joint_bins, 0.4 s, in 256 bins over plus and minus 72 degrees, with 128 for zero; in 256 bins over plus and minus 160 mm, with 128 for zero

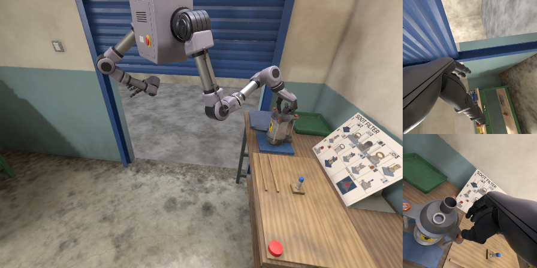R joints 5 16 109 -12 -86 45, 480 -423 1113, 4 -4 -100, 71 -70 5, 27, tips 15 25 125, 22 68 125, 5 68 125, -11 40 66, -27 38 59. L joints -57 13 115 -43 -111 73, -87 464 1054, -83 26 -49, -21 -96 -16, 96, tips 15 12 123, 26 -105 124, 5 -106 125, -16 -106 122, -40 -102 103. Torso joints 682. Base. Camera -399 -910 1543, 48 69 -54, 83 -56 1

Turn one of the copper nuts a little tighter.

130 151 130 176 142 92 73 128 128 128 128 128 128 128 128 128 128 128 128 128 128 128 128 128 128 128 128 128 255 128 128 128 128 128 128 128 128 128 128 128 128 128 128 128 128 128 128 128
